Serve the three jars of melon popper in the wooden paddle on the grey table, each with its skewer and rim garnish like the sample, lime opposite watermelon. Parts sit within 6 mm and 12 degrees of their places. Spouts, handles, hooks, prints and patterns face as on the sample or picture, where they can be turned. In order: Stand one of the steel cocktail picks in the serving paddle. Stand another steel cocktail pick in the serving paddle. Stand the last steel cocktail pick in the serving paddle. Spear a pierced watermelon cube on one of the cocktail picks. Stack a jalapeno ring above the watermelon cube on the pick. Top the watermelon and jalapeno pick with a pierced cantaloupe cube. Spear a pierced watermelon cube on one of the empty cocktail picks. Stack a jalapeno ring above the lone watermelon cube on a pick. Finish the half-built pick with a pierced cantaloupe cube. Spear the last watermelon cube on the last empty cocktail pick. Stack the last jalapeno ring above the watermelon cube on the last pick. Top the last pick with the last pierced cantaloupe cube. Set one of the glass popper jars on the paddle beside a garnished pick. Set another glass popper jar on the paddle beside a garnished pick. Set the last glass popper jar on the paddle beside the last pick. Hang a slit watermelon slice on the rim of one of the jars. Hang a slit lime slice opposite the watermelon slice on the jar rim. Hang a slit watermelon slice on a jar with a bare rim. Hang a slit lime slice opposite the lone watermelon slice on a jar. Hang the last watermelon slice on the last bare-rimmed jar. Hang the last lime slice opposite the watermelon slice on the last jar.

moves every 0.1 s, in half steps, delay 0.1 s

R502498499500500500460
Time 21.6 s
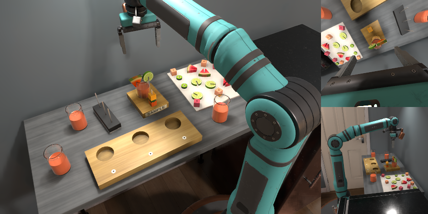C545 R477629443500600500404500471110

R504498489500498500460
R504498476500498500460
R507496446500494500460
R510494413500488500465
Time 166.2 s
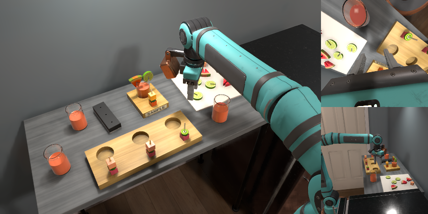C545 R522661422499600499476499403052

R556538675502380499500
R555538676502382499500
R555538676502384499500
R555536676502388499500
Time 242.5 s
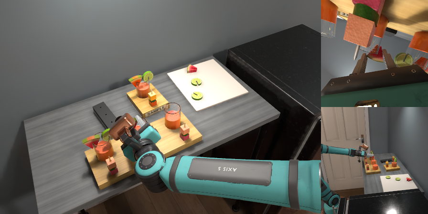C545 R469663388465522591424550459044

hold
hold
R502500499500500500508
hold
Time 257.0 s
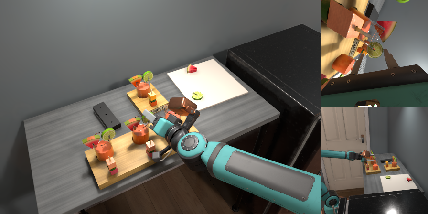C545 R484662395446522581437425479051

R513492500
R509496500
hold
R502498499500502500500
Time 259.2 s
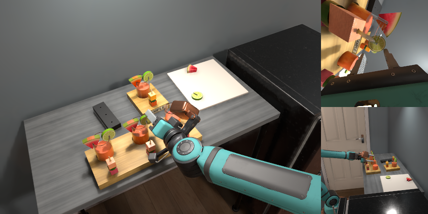C545 R487663395455522587436424486052

hold
hold
hold
R503494496
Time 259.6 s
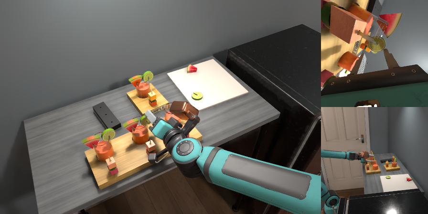C545 R486663395455522587436424486052

R505486491
R508480485
R511478477
R512480474
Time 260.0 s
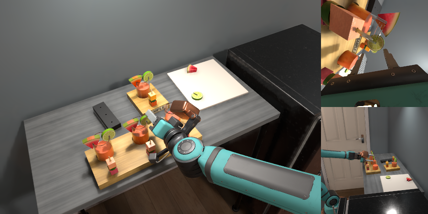C545 R487662394455522587436425486051

R512484474
R508490480
hold
hold
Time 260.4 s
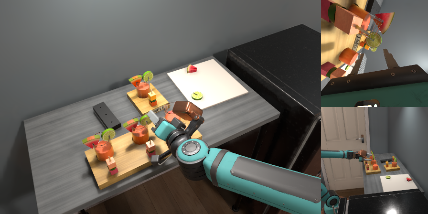C545 R489660391455522587436425486051

hold
hold
R500482500505496497540
R501464506513492494540
R505442520522486485540
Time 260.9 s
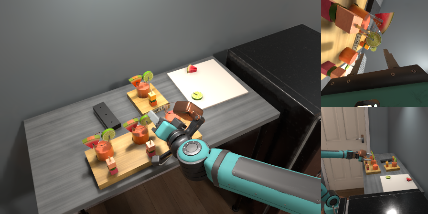C545 R489659391455522586435425485063

R511430537528482476526
R517432558533478462500
R523444576534476451500
R527462589533474440500
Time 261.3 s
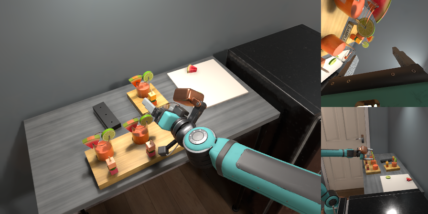C545 R491649396449516585429437469099

R529480595531470430500
R530494596527466421500
R533508597522462412500
R536518600515456402500
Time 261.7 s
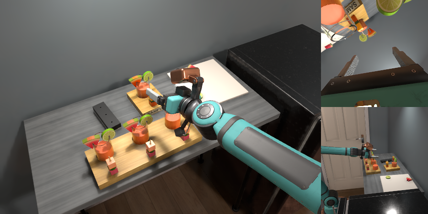C545 R494646410442522579419472449099

R541528605509448394500
R546532606501442386500
R550534605495438383500
R552534604488436382500
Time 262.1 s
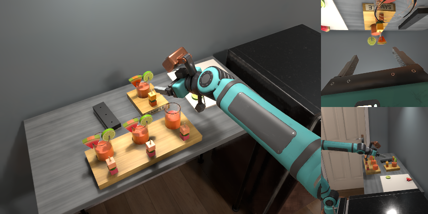C545 R499650426442550565433518427099

R556532604480434383500
R562530608474436384500
R565526613467440385500
R571524621461446386500
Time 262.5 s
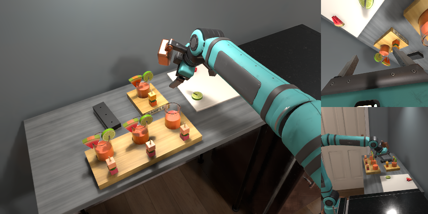C545 R507655442465584542480538409099

R573522631457454390500
R571524639460468406500
R565528646467484431500
R558538641477496456500
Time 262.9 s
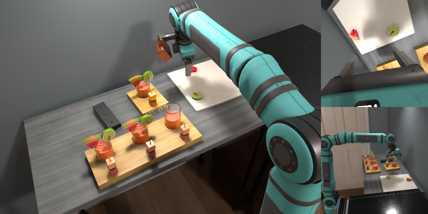C545 R518659462509598520519518404099

R551552631484506476500
R541568609488508488500
R531580583489508492500
R519580555488506494500
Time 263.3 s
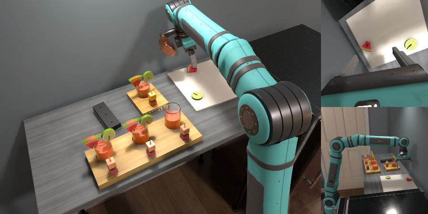C545 R525667481523597510519506402099

R512568530
R507548514492502497500
hold
hold
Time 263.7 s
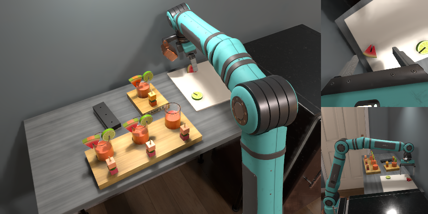C545 R527677487525597505517501402099

R500504500500500500500
hold
hold
hold
R499510498
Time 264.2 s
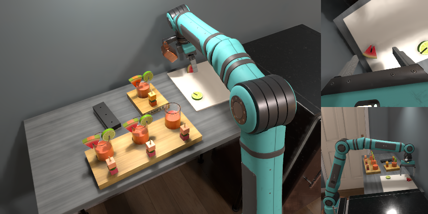C545 R527678487526597504517500402099

R499524498500498500500
R499540498
R501546497
R501542497
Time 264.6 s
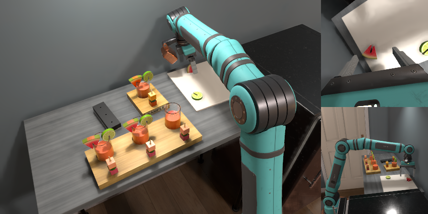C545 R527681487525597505518500402099

R501534497
R501522497
hold
hold
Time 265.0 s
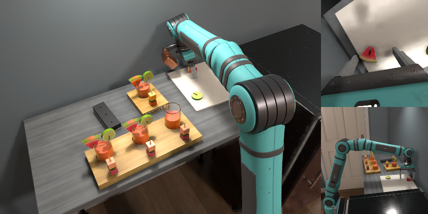C545 R527687487526597505518500402099

hold
hold
R501498497500500500460
R501498497500500500460
R499498498500500500460
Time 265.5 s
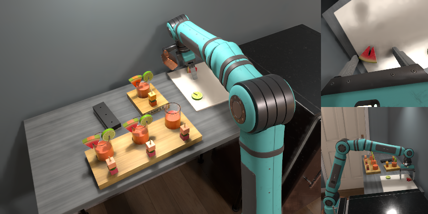C545 R527688487525597505518500402094

R499498498500500500470
hold
hold
hold
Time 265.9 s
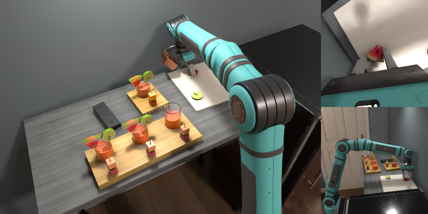C545 R527688487526597505518500402046

R501498497500500500496
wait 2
R502488499
R500472500
R501442502511506499500
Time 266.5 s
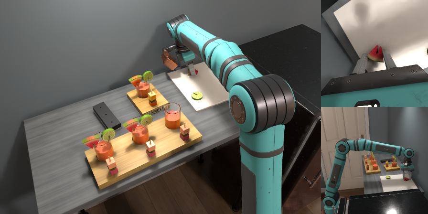C545 R527687487526597504518500402044

R502406504526514499500
R503378505543524497500
R503366505554530497500
R498372492561534498500
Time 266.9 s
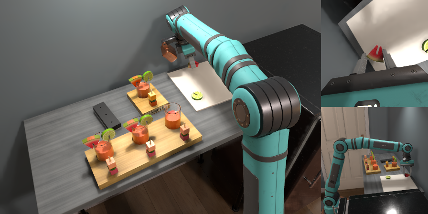C545 R527675488527595515511512401044

R490386469562534499500
R480404434568536503500
R470420399575536509500
R460434373584534518500
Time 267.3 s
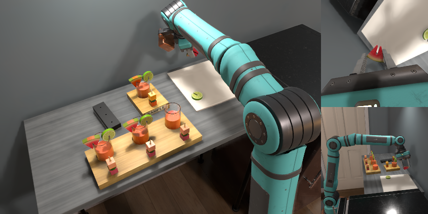C545 R526658483532586539493543410044

R453448354589530529500
R449460345589522544500
R443468339588512555500
R440472336581502568500
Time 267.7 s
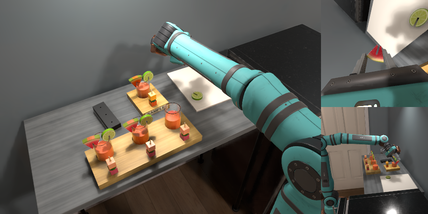C545 R519650462530566569472575440044

R438474332574492578500
R437476331562482584500
R436480329552472586500
R436486329538466584500
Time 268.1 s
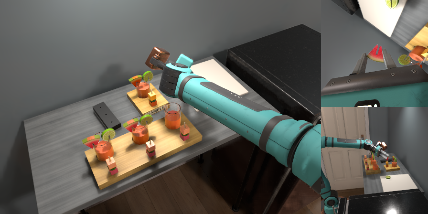C545 R510646438507541591443577469044

R436498333525462577500
R443514348513462565500
R452532372503466549500
R466542405498472534500
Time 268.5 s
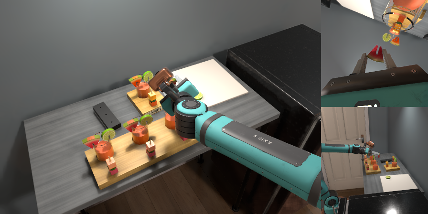C545 R501646413477524594423555467044

R478546440494482520500
R487538468
hold
hold
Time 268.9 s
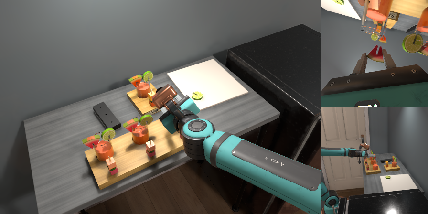C545 R498652404465523591421545458044

R499504498498498501500
hold
hold
hold
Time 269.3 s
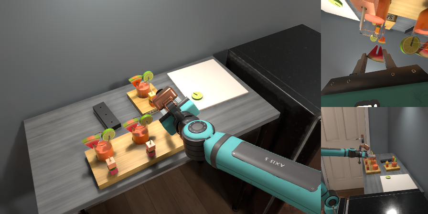C545 R497654403464523590421544457044

hold
R500510500503500496500
R500522500504500494500
R500532500
R500536500
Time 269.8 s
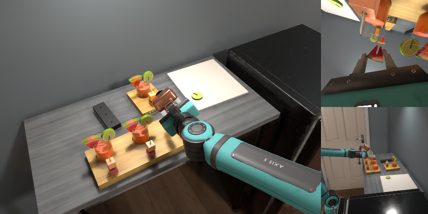C545 R497655403464523590422546457044

R500534500
R501534497
R501532497
R501532497
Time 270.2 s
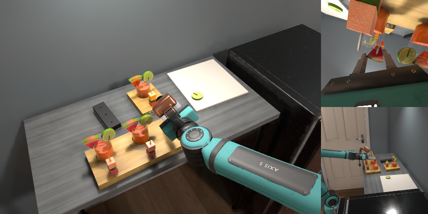C545 R497660404464523591423547458044

hold
R500514500
hold
R500504500
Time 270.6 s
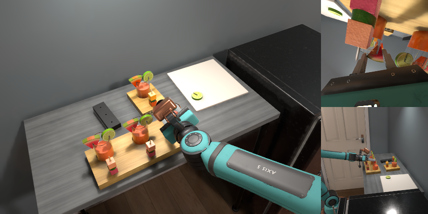C545 R497664403464522591423547458044

hold
hold
R500498500500500500500
hold
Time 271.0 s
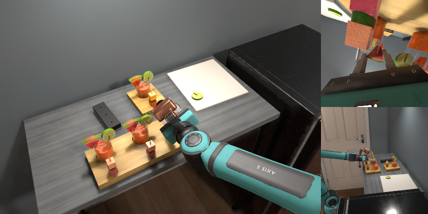C545 R497664403464522591423547458044

hold
hold
R499498498500500500508
hold
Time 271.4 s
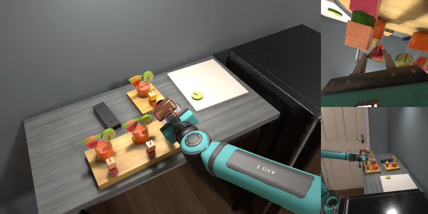C545 R497664404464522591423547458044

hold
hold
R501498497
R506496488
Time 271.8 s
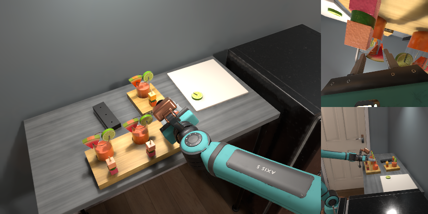C545 R497664403464523591423547458052

R510492475501500497500
R516476459507498486500
R519458447513494472500
R520438453517492452500
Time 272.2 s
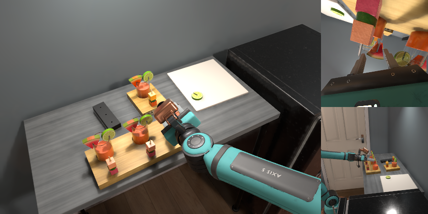C545 R499662400465522591424550458052

R517424465520492435500
R513420485519494424500
R514428507513494416500
R520444528506496411500
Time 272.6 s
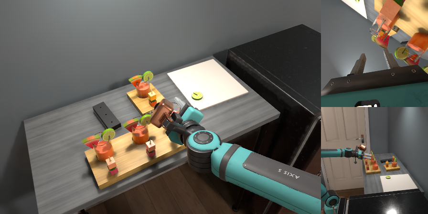C545 R502652395468524592446575462052

R527466543497496406500
R531484552491494402500
R533500555484492401500
R534510557477486400500
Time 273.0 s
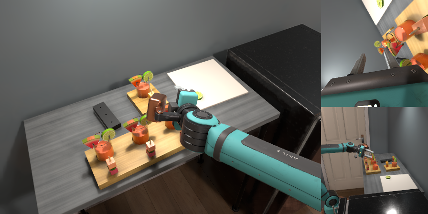C545 R506646401481536591487591461052

R534516557470480404500
R533520555464472406500
R533524555458464411500
R532528553455458415500
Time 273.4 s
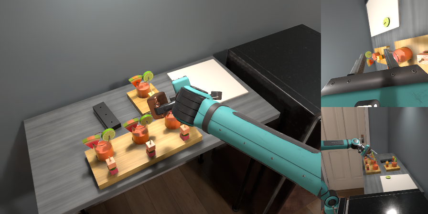C545 R511649410495555583536579450052

R532530553451450421500
R532532553449442429500
R533532555446436437500
R534534562446430448500
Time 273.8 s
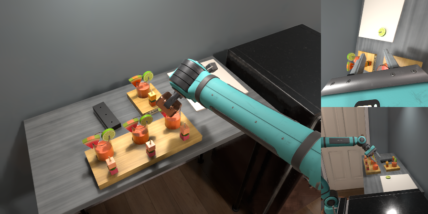C545 R515654418503574567575543449052

R534538568446424457500
R538544575448428465500
R546558591455444475500
R552572599463466482500
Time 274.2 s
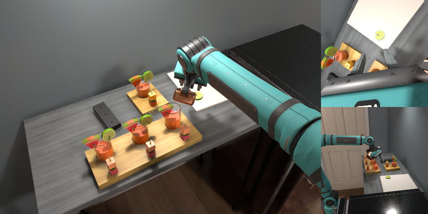C545 R520660429501590544596512474052

R550582596471486490500
R543584577479498492500
R530572550484504494500
R517554527489504496500
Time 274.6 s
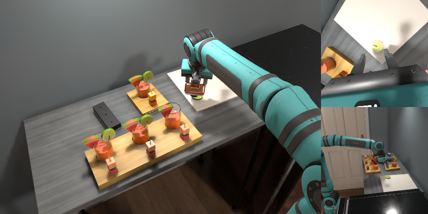C545 R527672443503596529598502482052

R510532511
R504516503
hold
hold
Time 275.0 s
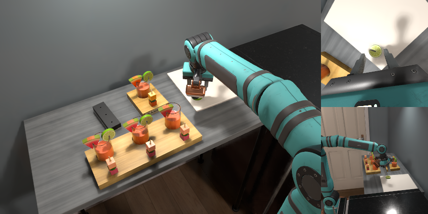C545 R529678445505597526598501481052

hold
R501512497
R501526497499500498500
R501540497
R501546497
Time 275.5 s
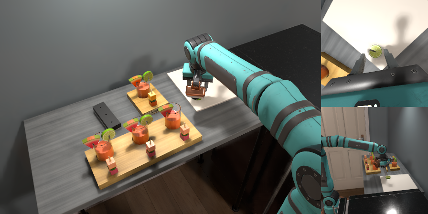C545 R529679445505597526598500480052

R501542497
R501536497
hold
hold
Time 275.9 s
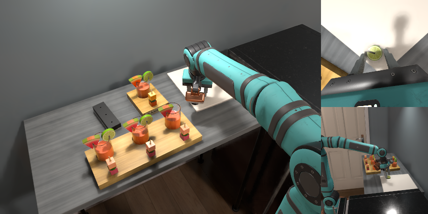C545 R529686445505597525598500481052

hold
R501500497
hold
hold
R501498497500500500484
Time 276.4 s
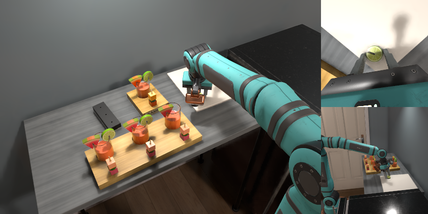C545 R529688445505597525598500481052

hold
hold
hold
R500496500
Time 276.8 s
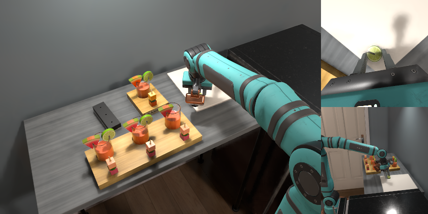C545 R529688445505597525598500481042

R500482500
R500466500501502502500
R497446499505514515500
R496432500508530531500
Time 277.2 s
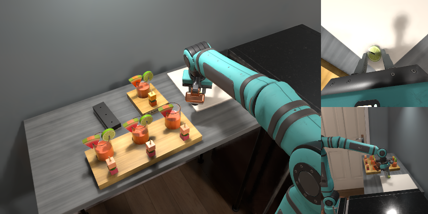C545 R529685445505597525598500480038

R491428500510546549500
R489430496509558562500
R482440484507568574500
R475448470502576583500
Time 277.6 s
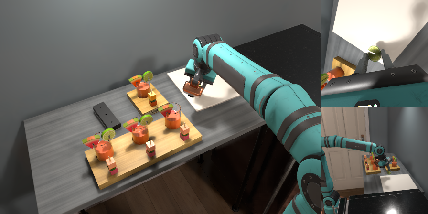C545 R527676445489595530588524459038

R469458457496582590500
R468464451489586594500
R468468451484586596500
R471468452478586599500
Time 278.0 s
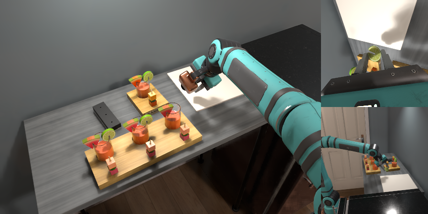C545 R523669439462584539545554429037

R473470453475584601500
R475470452470582600500
R476472454467578602500
R476472454462574602500
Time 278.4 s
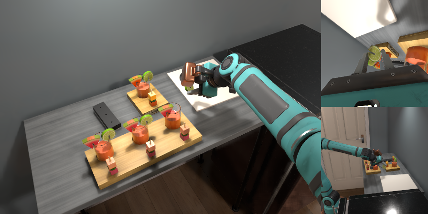C545 R518665432443565550482550415037

R478472453459570604500
R479472450457568605500
R480472448453564606500
R478472444451558607500
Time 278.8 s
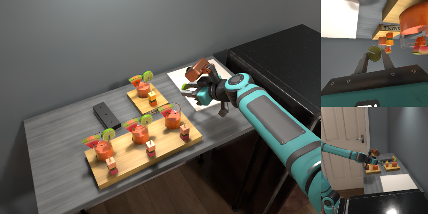C545 R515661426434543562434508425037

R479472441449552606500
R478474440448546605500
R480476439450538595500
R481478441457528582500
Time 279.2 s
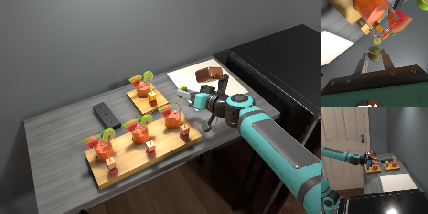C545 R511657417434525571428451451037

R483482450467518562500
R486486462477512544500
R491490476486506527500
hold
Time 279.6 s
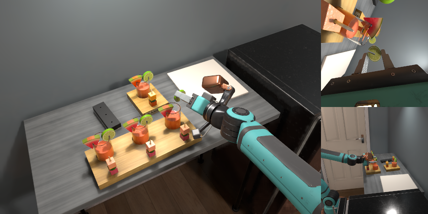C545 R509655410435516575445422469037

hold
hold
R501498497
hold
hold
